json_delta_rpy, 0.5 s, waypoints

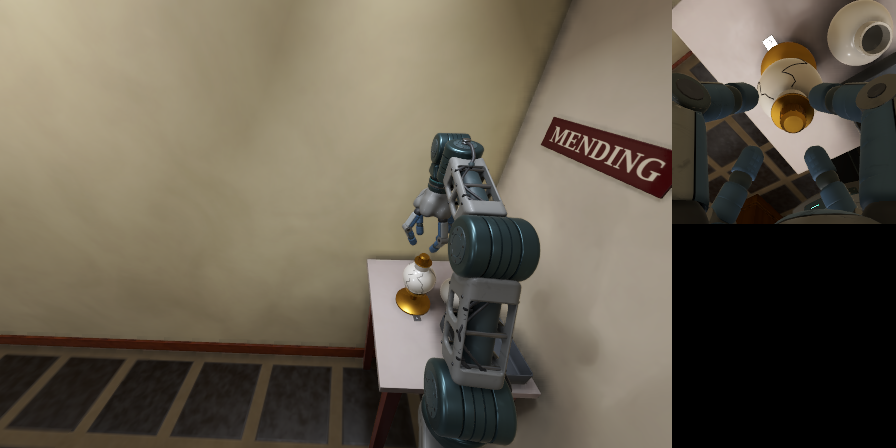R 611 -61 256, 0 0 -100, -97 -23 0, 62, tips 0 -41 158, 40 0 158, 0 40 157, -40 0 157. Base. Camera 29 168 691, 83 5 -56, 6 -100 0

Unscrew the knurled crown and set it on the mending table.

{"arm": {"position": {"x": -9.4, "y": 1.7, "z": -3.0}, "rotation": {"roll": -0.1, "pitch": -0.1, "yaw": -0.9}, "grip": 0.33, "thumb": {"thumb_x": 0.0, "thumb_y": 5.0, "thumb_z": 0.0}, "index": {"index_x": -6.0, "index_y": 0.0, "index_z": 0.0}, "middle": {"middle_x": 0.0, "middle_y": -4.0, "middle_z": 1.0}, "ring": {"ring_x": 4.0, "ring_y": 0.0, "ring_z": 1.0}}, "base": {"forward": 0.1, "left": 0.0, "turn_left": 0.0}}
